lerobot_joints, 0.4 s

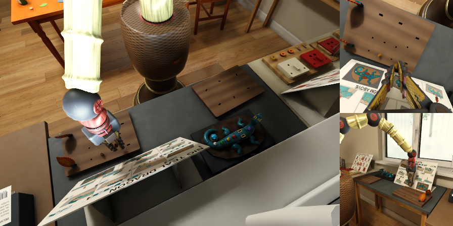R joints 46 34 30 70 0 45 -58, 499 -485 78, 0 0 -100, -20 98 0, 10. Torso joints 195. Camera 806 -441 694, -43 27 -86, 56 83 -2
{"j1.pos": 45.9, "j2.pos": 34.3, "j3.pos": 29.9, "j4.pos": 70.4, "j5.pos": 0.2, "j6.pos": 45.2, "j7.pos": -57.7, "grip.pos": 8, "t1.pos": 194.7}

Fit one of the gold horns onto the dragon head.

{"j1.pos": 36.2, "j2.pos": 25.3, "j3.pos": 32.5, "j4.pos": 79.0, "j5.pos": 0.1, "j6.pos": 43.1, "j7.pos": -48.4, "grip.pos": 0, "t1.pos": 194.7}
